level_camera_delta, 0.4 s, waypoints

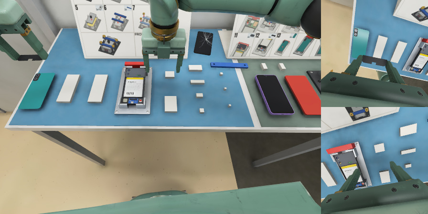R 8 352 352, -1 100 0, 100 1 0, 86. L -352 274 325, 0 100 0, 100 0 2, 67. Base. Camera 1257, 0 86 51, 100 0 0

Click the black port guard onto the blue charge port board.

R590480470499499499501 L570520480500500500496 B500501500
